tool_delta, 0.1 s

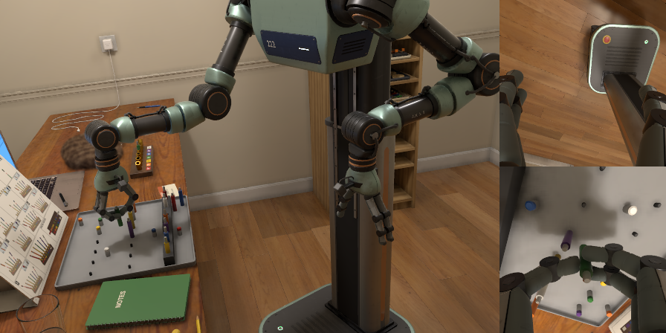R -412 602 1113, -1 100 -1, -75 -1 -66, 0, tips 0 -10 129, 12 7 130, -12 7 130. L 211 589 957, 0 100 0, -53 0 85, 126, tips 0 75 145, 12 -74 147, -12 -74 147. Base. Camera 1429, -4 40 92, 100 9 0

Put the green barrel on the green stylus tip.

R449484488499500498499t500504499i500498499m500498499 L500500500500500500500 B500500500
